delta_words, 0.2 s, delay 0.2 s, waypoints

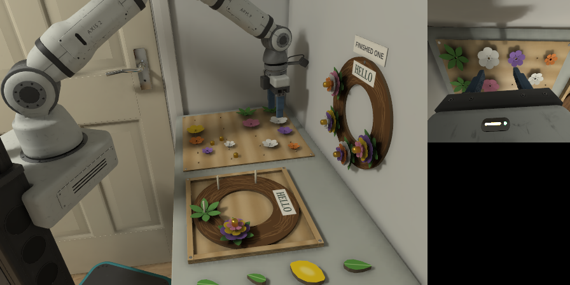R 164 434 949, 0 100 0, 19 0 -98, 64. Base. Camera 499, -4 50 87, 100 8 0

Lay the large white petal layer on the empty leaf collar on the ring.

R right 15 down 24 away 29 cw 2 B501500500
